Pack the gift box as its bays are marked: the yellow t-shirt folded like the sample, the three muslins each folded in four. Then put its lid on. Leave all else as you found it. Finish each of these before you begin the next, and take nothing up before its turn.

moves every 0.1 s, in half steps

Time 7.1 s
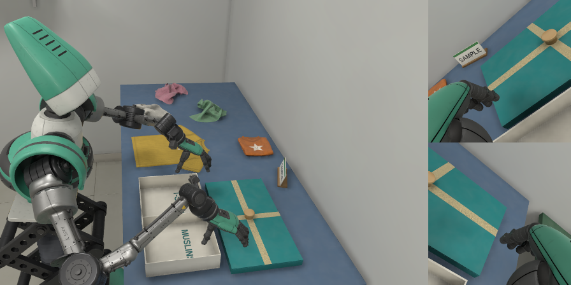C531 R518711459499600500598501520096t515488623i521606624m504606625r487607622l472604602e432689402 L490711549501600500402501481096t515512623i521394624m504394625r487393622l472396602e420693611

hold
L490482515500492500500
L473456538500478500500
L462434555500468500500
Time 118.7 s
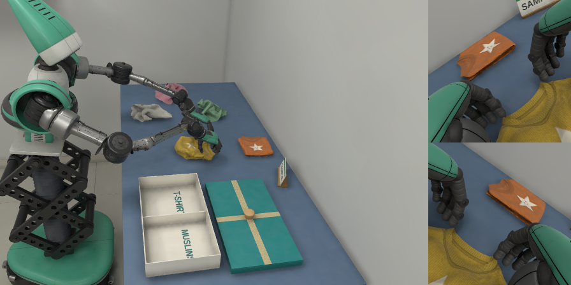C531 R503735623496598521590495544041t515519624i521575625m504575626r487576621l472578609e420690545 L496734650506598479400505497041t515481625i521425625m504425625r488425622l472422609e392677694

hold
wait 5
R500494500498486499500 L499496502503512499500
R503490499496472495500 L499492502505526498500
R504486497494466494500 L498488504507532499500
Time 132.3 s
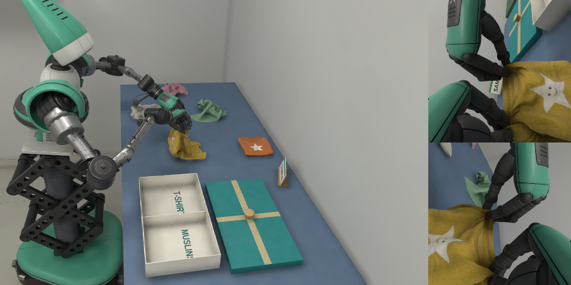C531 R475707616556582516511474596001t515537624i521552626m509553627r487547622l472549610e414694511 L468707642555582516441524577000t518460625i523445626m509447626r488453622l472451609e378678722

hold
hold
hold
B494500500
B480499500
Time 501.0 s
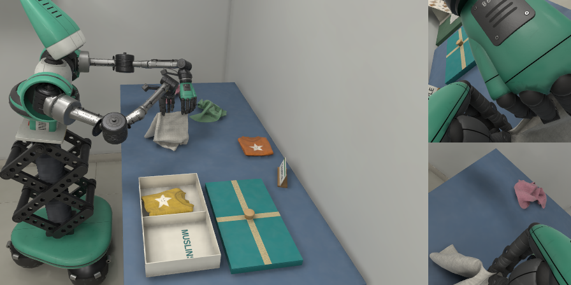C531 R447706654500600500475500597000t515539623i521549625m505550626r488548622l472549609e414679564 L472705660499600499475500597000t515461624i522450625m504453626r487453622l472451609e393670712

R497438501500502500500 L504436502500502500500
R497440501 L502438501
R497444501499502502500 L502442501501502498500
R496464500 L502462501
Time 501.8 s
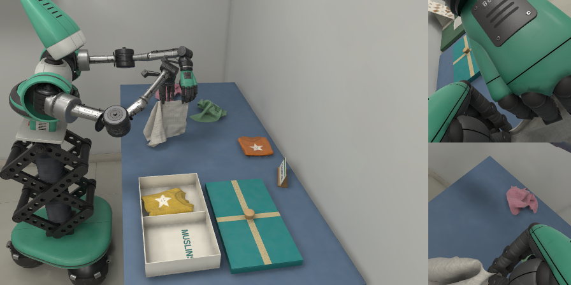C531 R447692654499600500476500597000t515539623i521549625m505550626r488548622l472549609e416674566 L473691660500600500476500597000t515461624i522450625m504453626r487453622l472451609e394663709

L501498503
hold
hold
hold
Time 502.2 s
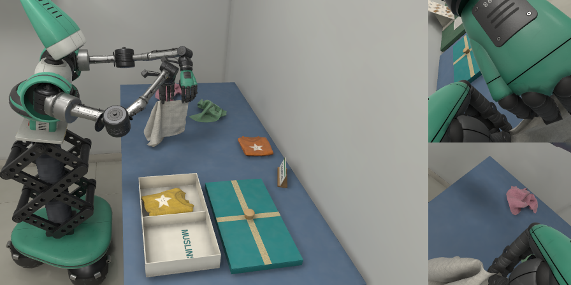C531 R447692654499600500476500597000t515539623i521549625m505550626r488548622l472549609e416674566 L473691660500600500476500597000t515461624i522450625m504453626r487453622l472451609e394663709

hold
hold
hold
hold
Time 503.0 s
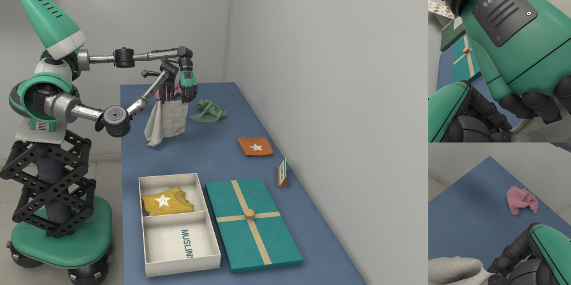C531 R447692654499600500476500597000t515539623i521549625m505550626r488548622l472549609e416674566 L473691660500600500476500597000t515461624i522450625m504453626r487453622l472451609e394663709

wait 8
R497486501495500497500 L501486503
R499474502488500496500 L501472503
R498464504487502495500 L501464503
R498466504486502497500 L501466503
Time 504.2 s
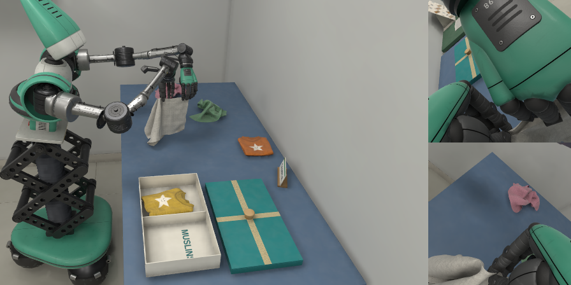C531 R448688654501600494476506597000t515539623i521549625m505550626r488548622l472549609e417670569 L473687660500600500476500597000t515461624i522450625m504453626r487453622l472451609e394661708

R496466503484500496500 L500464500
R498466504484500496500e504460522 L500464500502500501500
R499466502485500494500 L499464502
R499466502487502495500 L499466502
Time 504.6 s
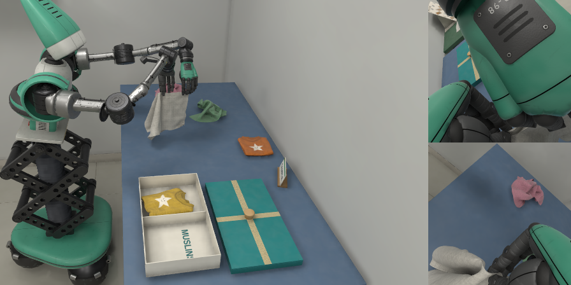C531 R448682654504599485477516596000t515539623i521550625m505550626r488548622l472549609e418662573 L473681660499600500476500597000t515461624i522450625m504453626r487453622l472451609e394656705

R497478501 L499478502
L500490500
hold
hold
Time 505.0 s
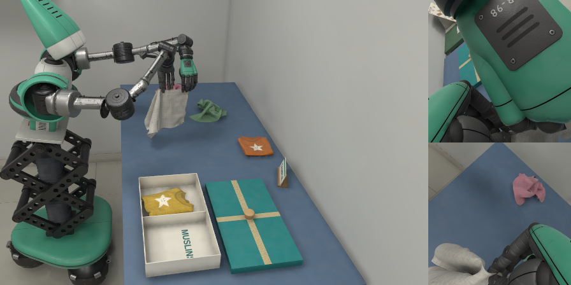C531 R448678654505598480477521595000t515539623i521550625m506550626r488548622l472549609e418660575 L472677660499600500476500597000t515461624i522450625m504453626r487453622l472451609e394655704

hold
hold
hold
hold
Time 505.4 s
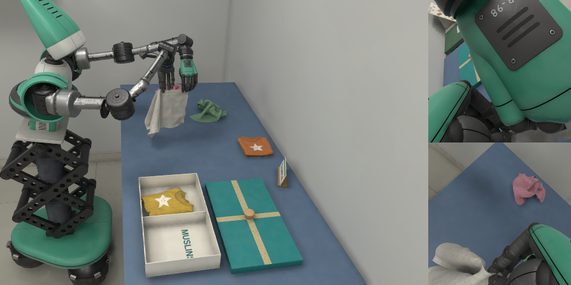C531 R448678654505598480477521595000t515539623i521550625m505550626r488548622l472549609e418660575 L472677660499600500476500597000t515461624i522450625m504453626r487453622l472451609e394655704

hold
hold
hold
hold
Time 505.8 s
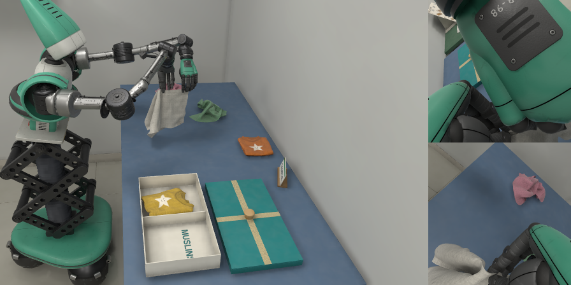C531 R448678654505598480477521595000t515539623i521550625m506550626r488548622l472549609e418660575 L472677660499600500476499597000t515461624i522450625m504453626r487453622l472451609e394655704

hold
hold
hold
hold
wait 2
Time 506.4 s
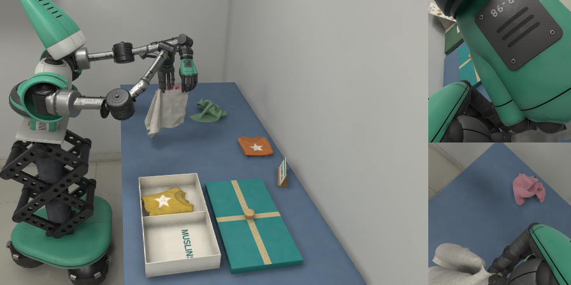C531 R448678654505598480477521595000t515539623i521550625m506550626r488548622l472549609e418660575 L472677660499600500476499597000t515461624i522450625m504453626r487453622l472451609e394655704

R502514496507502499500 L502514501500494496500
R501528494514504499500 L503528499501488494500e493522544
R503538490521506500500 L502538496500484491500
R503536490522506498500 L503536495499484493500
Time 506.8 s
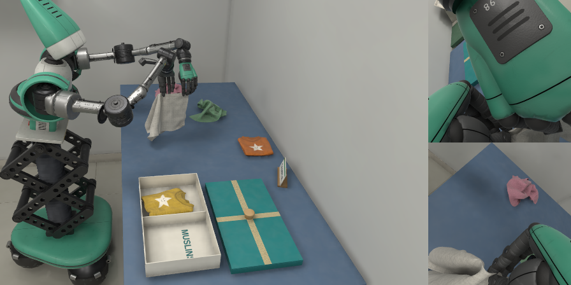C531 R448683654505599490480511597000t515539623i521550625m506550626r488548622l472549609e417665570 L473682659504600501469500595000t515461624i522450625m504453626r487453622l472451609e393658711

R503538490522506498500 L500540496499484493500
R504536493520504497500 L502538496499484493500
R511536497514504496500 L509534500500488491500
R517532502508502493500 L516530504503494490500
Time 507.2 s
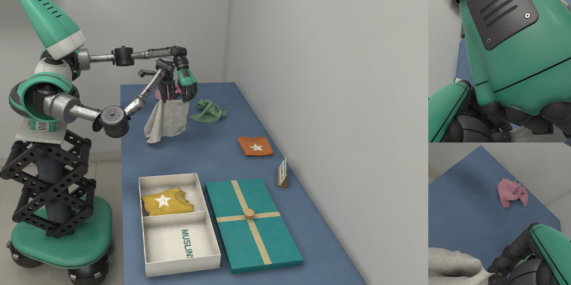C531 R449690653507600500483501599000t515539623i521549625m506550626r488548622l472549609e415672562 L474689659508600501460502592000t515461624i522450625m504453626r487453622l472451609e392664717

R520530504503500490500 L520530504503500490500
R520530504501500489500 L522530505503502490500
R520530504503500490500 L522530505501500489500
R520530504503500490500 L520528504501500489500
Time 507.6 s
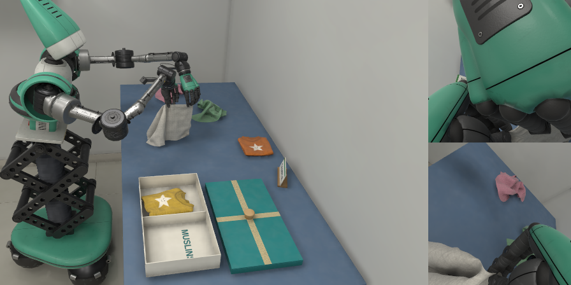C531 R454696654514599502483500599000t515539623i521549625m506550626r488548622l472549609e414675562 L478695660514599503460503592000t515461624i522450625m504453626r487453622l472451609e392667717

R521528502503500490500 L520530504501500489500
R520530504501500489500 L522530505503500490500
R520534504500500491500 L521532507502500492500
R520536504502500492500 L520534504502500492500
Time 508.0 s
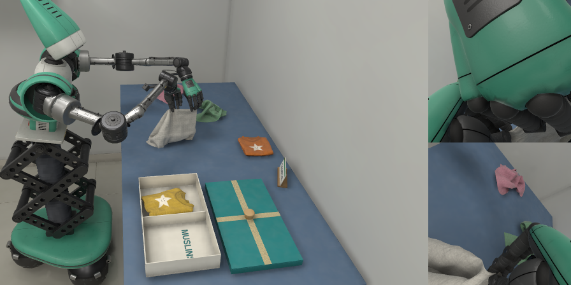C531 R459703655521598504482500598000t515539623i521550625m506550626r488548622l472549609e414678562 L483702661521598504461504592000t515461624i522450625m504453626r487453622l472451609e392670716

R520536504 L520538506501500494500
R520538504501502494500 L520536504501500494500
R520538504e499508502 L520536504t506460476
R518538505501500494500 L520536504501500494500
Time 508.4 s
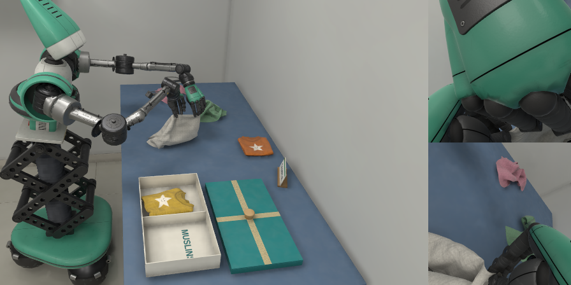C531 R463710656524597504483500599000t515539623i521550625m506550626r488548622l472549609e413681563 L488709661524597505461505592000t515461624i522450625m504453625r487453622l472451609e392673714

R520536504501500494500 L520536506501500494500
R518538505501500494500 L520536506501500494500
R514538503 L516538504
R511540501 L511538501
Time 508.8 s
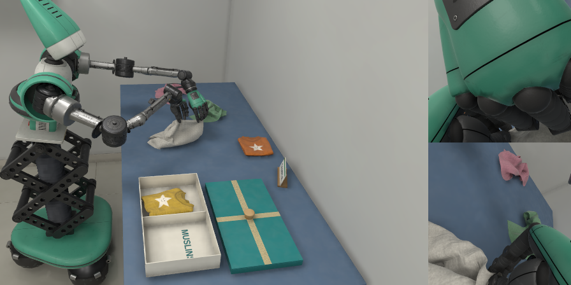C531 R467717657527596505483499599000t515539623i521550625m506550626r488548622l472549609e413683564 L491716662527596505461506592000t515460624i522450626m504453626r487453622l472451609e393676710

R506542501 L508540502
R506542501 L506540501
R506542501 L506540501
R506540501 L506540501
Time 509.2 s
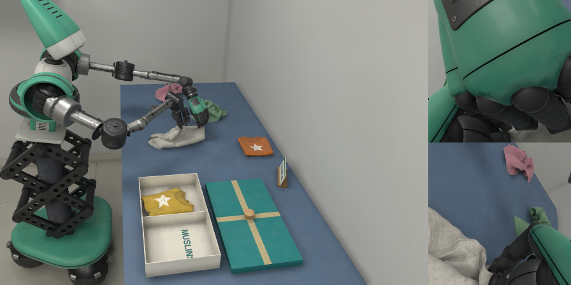C531 R468726657527596505483499599000t515539623i521550625m506550626r488548622l472549609e413687565 L493725663527596505461506592000t515460624i522450626m504453626r487453622l472451609e393679707

R506540501 L506540501
R505538503 L508536502
R504524502 L504522500
R500512500 L502508501t506461477
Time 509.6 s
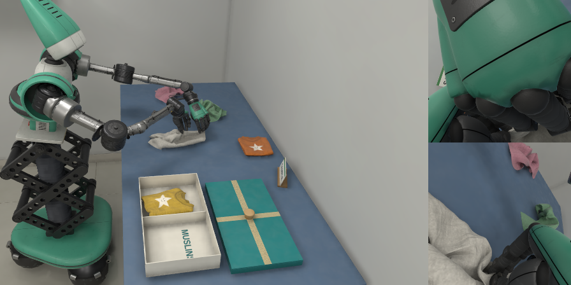C531 R470732657527596505483499599000t515539623i521550625m506550626r488548622l472549609e412690566 L494731663527596505461506592000t515460624i522450626m504453626r487453622l472451609e393681703

hold
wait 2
Rt506538479 Lt506461478i496525487
Rt504527486i499486493m499494495r499505501l499505501 Lt504472486i498516492m500504496r499494501l498494501
Rt501503498i500506500m498512500r499513501l498514501 Lt502498497i499493501m500488501r499486501l498482501
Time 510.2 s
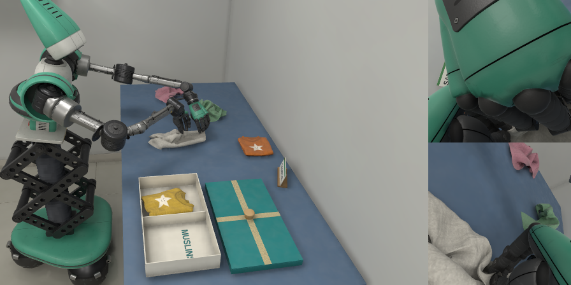C531 R470732657527596505483499599000t514540623i520550626m505550626r487548622l472550610e412690566 L494731663527596505461506592000t514459624i521449626m504452626r487452622l472450609e393682704

Rt501482501i501522500m499521501r499522500l500526500 Lt501519501i500480500m500478500r500478501l500475500
Rt502476502i503522500m500523499r500522499 Lt502525501i501477499m501473501r500477500l501478499
Rt501476502i502521499m500517499r501515499 Lt500524502i501480499m500482499r501486499
Rt500490501i501509500m500507499r501508499l501506499 Lt500511500i500491499m500492499r501492499l501494499
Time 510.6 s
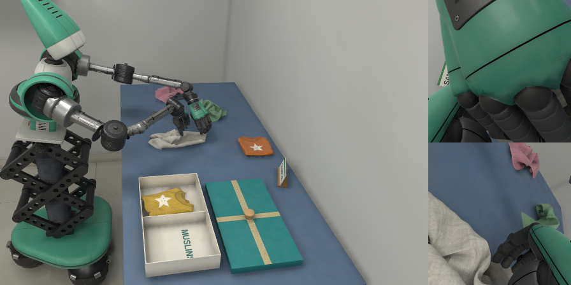C531 R469732657527596505483499599038t515520624i521573625m504574625r487572622l472575610e412690566 L494731663528596506461506592038t515480624i521427625m504425626r487428622l472424609e393682704

Rt500498500i500502500 Lt500502500i500498500m500499499
hold
hold
hold
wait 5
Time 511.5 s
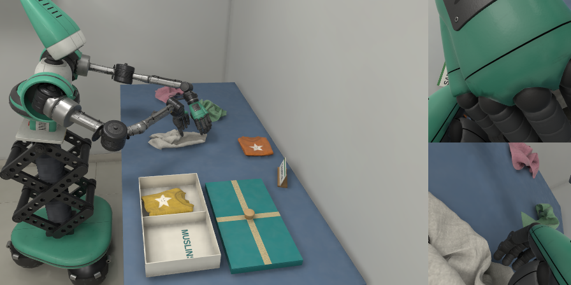C531 R469732657527596505483499599042t515518624i521575625m504575625r487575621l472578609e412690566 L494731663527596505461506592042t515482624i521425625m504424625r488425622l472422609e393682703

R498482492501504503500 L495482504499496502500e497490519
R496466486503510504500 L490466510498492504500
R496454482503514504500 L486454513496490503500
R493458483503514504500 L484458514496490503500
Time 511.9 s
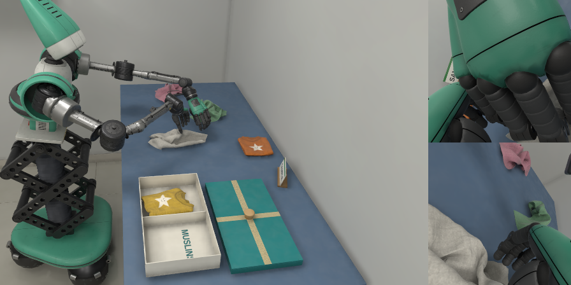C531 R469726654525597505490498599042t515518624i521575625m504575625r487575621l472578609e412688563 L492725665526597505456507590042t515482624i521425625m504424625r488425622l472422609e392680709

R496458482503512504500e498480474 L486456513496490503500
R494458481503514504500 L485458515498488504500
R487460473501520507500 L467460514498484508500
R478464465497526510500 L445464518501478512500
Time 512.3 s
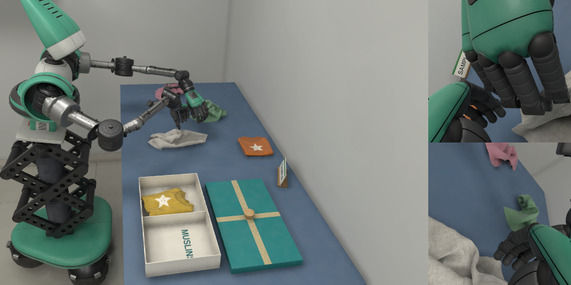C531 R467718650522598503502497600042t515518624i521575625m504575625r487575621l472578609e411684558 L487717668521598506447506585042t515482624i521425625m504424625r488425622l472422609e390678718

R474468459493530512500 L431468520500474513500e470480573
R472468458493532512500 L429470519500474516500
R472468458495532513500 L429470519500474516500
R474468459493532512500 L432470518500474516500
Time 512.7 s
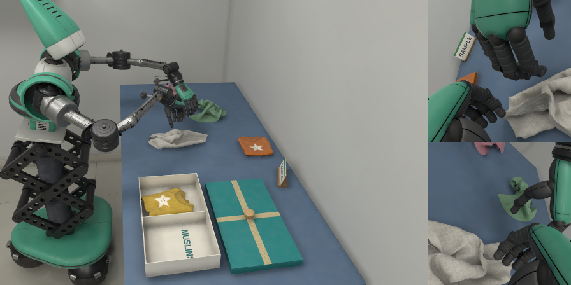C531 R461712641513599495524501597042t515518624i521575625m504575625r487575621l472578609e408680550 L472711672510599510432500574042t515482624i521425625m504424625r488425622l472422609e384674732

R474468459493532512500 L432470518500472516500
R474468459493532512500 L432468518500472516500
R474468459495532513500 L431468520500474516500
R475468457494530515500 L429468519500474516500e473476533
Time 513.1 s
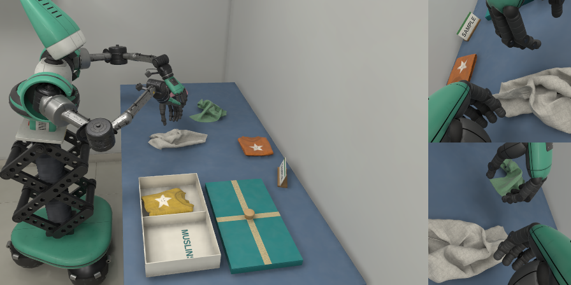C531 R455705632503599489545508589042t515518624i521575625m504575625r487575621l472578609e406677545 L457705676498599511420492559042t515482624i521425625m504424625r488425622l472422609e378670740

R475470457492530514500 L431468520500474516500e471474532
R474468459493532512500 L431470520500474516500
R474468459493532512500 L431470520500474516500
R475468457493532512500 L431470520500474516500
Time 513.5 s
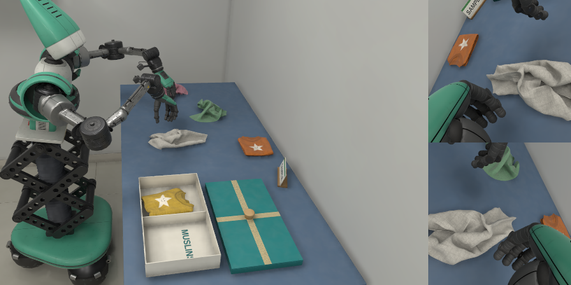C531 R451700625493599486560516578042t515518624i521575625m504575625r487575621l472578609e403673540 L445700679488599510412485546042t515482624i521425625m504424625r488425622l472422609e372666746

R475468457493530512500 L432468518500474516500
R476472460493528512500 L436470518501474514500
R484482475495518509500 L458480511502484510500
R494492490
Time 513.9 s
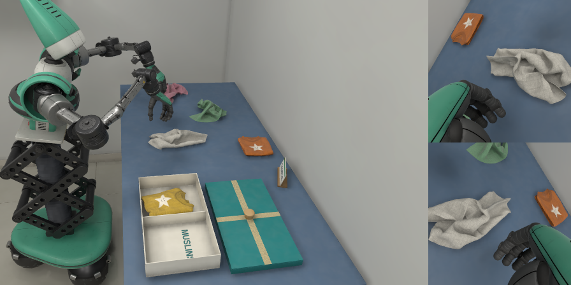C531 R445694617482597484573524565042t515518624i521575625m504575625r487575621l472578609e401670537 L432695683478597508408477530042t515482624i521425625m504424625r488425622l472422609e368663751

hold
hold
R500500500500500500500
L499502497500498500500t500496500i500503500m500503500r500503500l500504500
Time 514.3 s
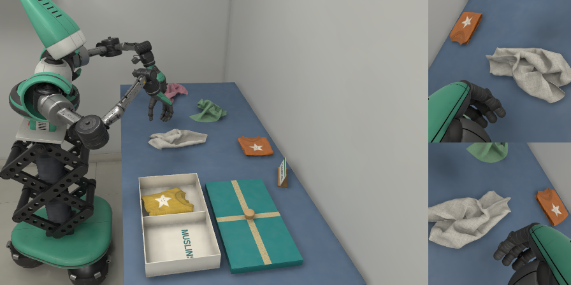C531 R446695617482597484572524565042t515518624i521575625m504575625r487575621l472578609e401670537 L432695683477597508408476531042t515482624i521425625m504424625r488425622l472422609e368663750

L503520481500494496500t500494500i500505500m500505500r500505500l500506500
L509544466498488490500i500505500m500505500r500505500l500506500
L512558456498486487500t500499500i500501500m500501500
L512560456496486486500t500491498i500504499m500502499e513520489
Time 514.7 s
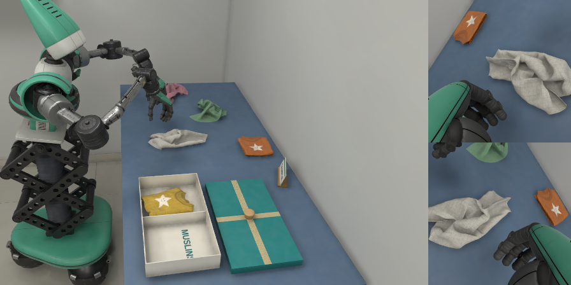C531 R446695617482597484572524565042t515518624i521575625m504575625r487575621l472578609e401670537 L434704676483598505404482523032t515476624i521429625m504429625r488430622l472429609e370666749

L512560456496486486500t500499500i500502500m500502500r500501500e517518484
Re499494497 L510560456497486485500t500494499i500504500m500502500
L510560456499484486500t501488497i500507499m500504499
L510558456499484486500t500503500i500499500m500501500
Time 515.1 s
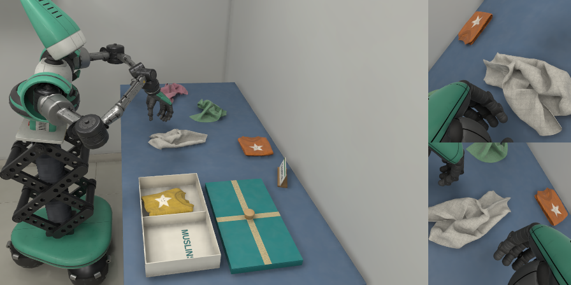C531 R446695617482597484572524565042t515518624i521575625m504575625r487575621l472578609e401669537 L437716667492600502401492513017t516466622i521436625m504432624r488431622l472429609e374671745

L510558456496484486500t499506501
L511556458496486486500
L508550472
L506542485m500499500
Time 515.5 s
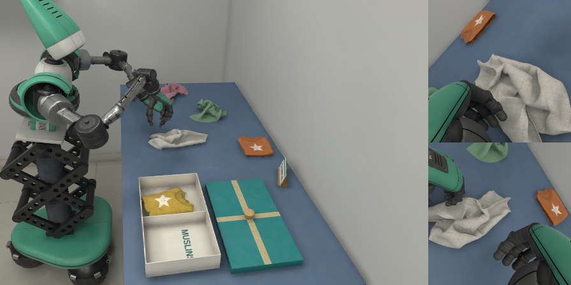C531 R446695617482597484572524565042t515518624i521575625m504575625r487575621l472578609e401669537 L439727660499600500400499506028t515475624i521431625m504432625r488431622l472429609e378677740

L504538493
L503536495
L501536494
L502536492e502510492
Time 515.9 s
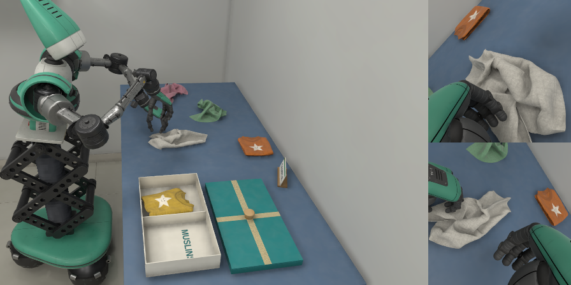C531 R446695617482597484572524565042t515518624i521575625m504575625r487575621l472578609e401669537 L440734659499600500400499506029t515475624i521431625m504431625r488431622l472429609e378681738

L504536493
L503534495
L499524497
hold
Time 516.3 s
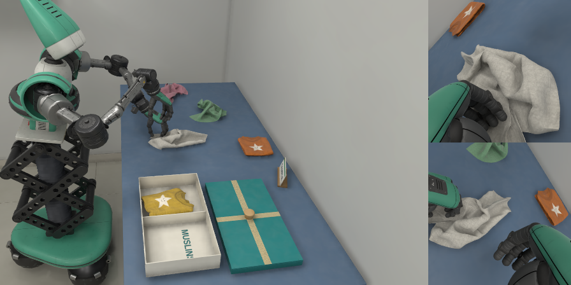C531 R446695617482597484572524565042t515518624i521575625m504575625r487575621l472578609e401669537 L440740658499600500400499506029t515475624i521431625m504431625r488431622l472429609e378683736

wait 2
L500500500
L500504500
L500506500
L500508500
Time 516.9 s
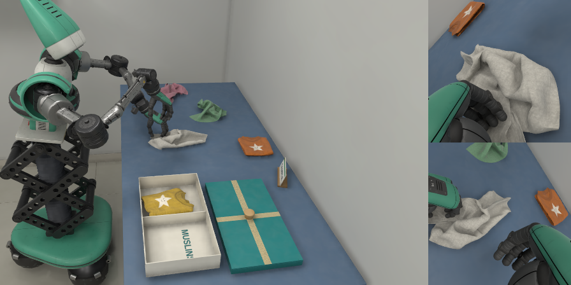C531 R446695617482597484572524565042t515518624i521575625m504575625r487575621l472578609e401669537 L440741658499600500400499506029t515475624i521431625m504431625r488431622l472429609e378684736

L500508500
L498508499
Li500499501
hold
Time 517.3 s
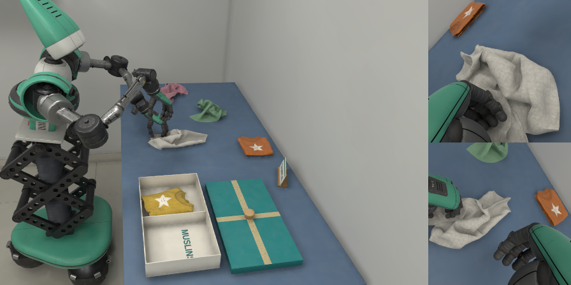C531 R446695617482597484572524565042t515518624i521575625m504575625r487575621l472578609e401669537 L440741658500600499400500506029t515475624i521432625m504431625r488431622l472429609e378684736

hold
L497508501
hold
Li500498501
hold
L497508501502500501500
hold
L497508501500500500500i501497500
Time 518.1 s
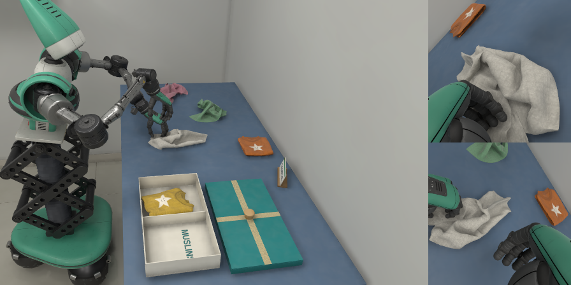C531 R445695617482597484572524565042t515518624i521575625m504575625r487575621l472578609e401669537 L440741658501600500400501506029t515475624i521432626m504431625r488431622l472429609e378684736

L497508501500500500500
hold
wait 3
L499508502500500500500
L499508502501500498500
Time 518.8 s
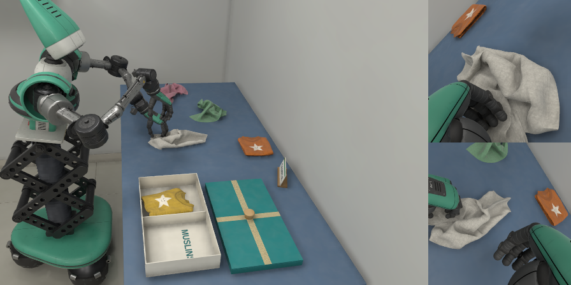C531 R446695617482597484572524565042t515518624i521575625m504575625r487575621l472578609e401669537 L440741658502600499400502506029t515475624i521431625m504431625r488431622l472429609e378685737

Li500497501
hold
Lt501501501
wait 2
Li500498501
Lt500497500i500502500m500502500r500503500l500503500
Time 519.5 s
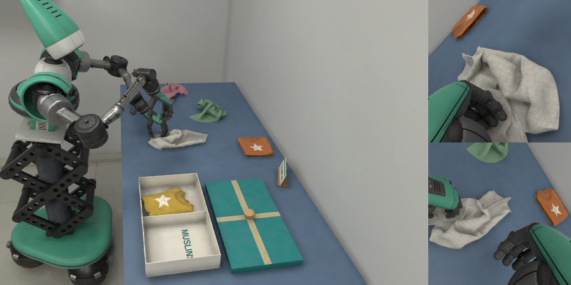C531 R445695617482597484572524565042t515518624i521575625m504575625r487575621l472578609e401669537 L440741658503600500400503506029t515475625i521431626m504431625r488431622l472429609e378685737

L499508502t500494500i500506500m500504500r500505500l500505500
Li500506500r500505500l500505500
L499506502t500495500i500506500m500504500r500505500l500505500
Lt500495500i500506500m500504501r500505500l500505500
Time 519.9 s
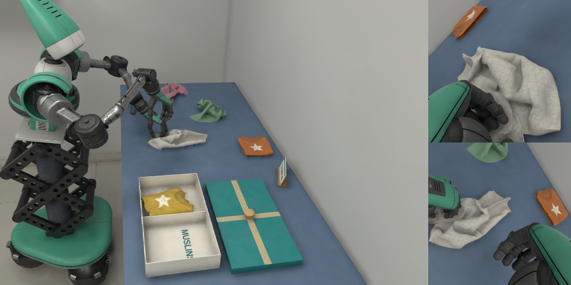C531 R446695617482597484572524565042t515518624i521575625m504575625r487575621l472578609e401669537 L440741658503600499400503506018t515469625i521437626m504436625r488437622l472435609e378685737

L499508502t500495500i500507500m500504501r500505500l500505500
Lt500495500i500507500m500505500r500505500l501505500
L497508501t500494499i500507499m500506499r500505500l501505500
Lt500494499i500508499m500506499r500505500l500505500
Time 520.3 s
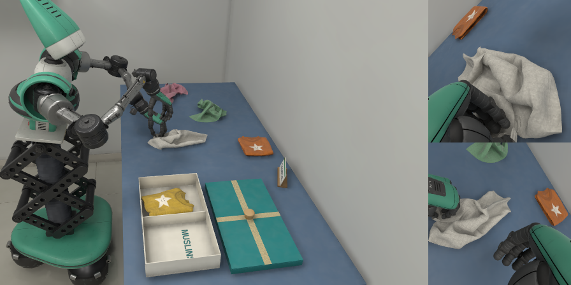C531 R446695617482597484572524565042t515518624i521575625m504575625r487575621l472578609e401669537 L440741658503600499400503506006t515464625i521443626m504442625r488443622l473441609e378685737

Lt500494500m500505500r500506500l500504500
Li500501499m500505500r500506500l500505500
Lt500495500m500505500r500506500l500505500
Lt501493500m500505500r500506500l500505500
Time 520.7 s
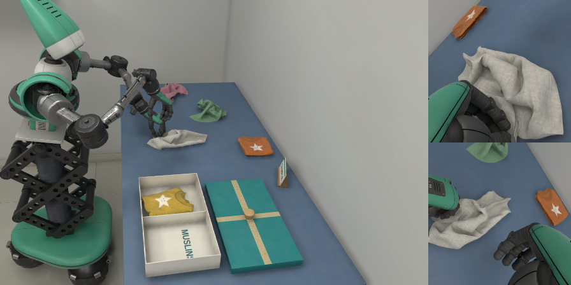C531 R445695617482597484572524565042t515518624i521575625m504575625r487575621l472578609e401669537 L440741658503600499400503506000t514460625i521445625m504447625r488449622l472446609e378685737

L499508502m500505500l500505500
Lt501494499i500499500m500505500
Lt502482493i499509497m500506497
Lt504467484i498518493m501509494
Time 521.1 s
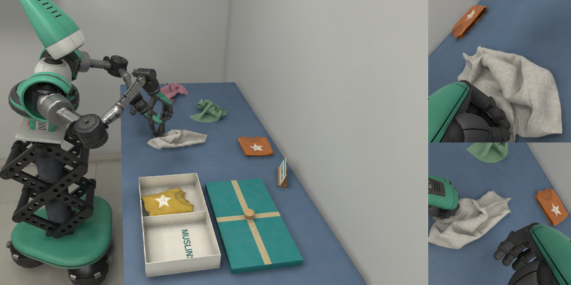C531 R445695617482597484572524565042t515518624i521575625m504575625r487575621l472578609e401669537 L440741658503600500400503506000t515454625i521446625m504451626r488454622l472451609e378685737

Lt506458475i498523490m501512493
hold
hold
hold
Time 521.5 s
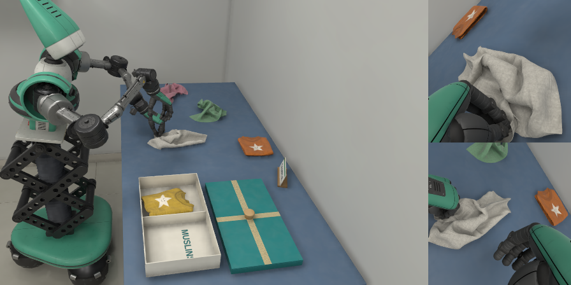C531 R445695617482597484572524565042t515518624i521575625m504575625r487575621l472578609e401669537 L440741658503600500400503506000t516451624i522445626m507452625r488454622l472451609e378685737

hold
hold
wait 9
L499494502
L497490505501500503500
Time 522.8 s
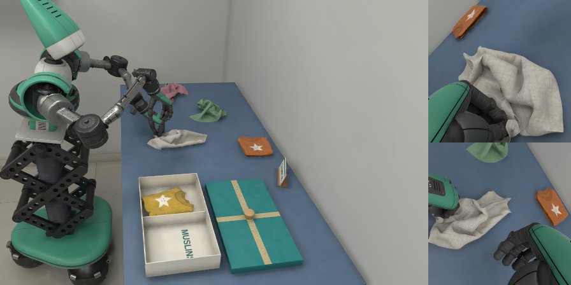C531 R446695617482597484572524565042t515518624i521575625m504575625r487575621l472578609e401669537 L440741658503600500400503506000t516451624i522445626m507452625r488454622l472451609e378685737

L499482506501500503500
L499480506501500503500i497524488
L499476506501500503500
L499478506
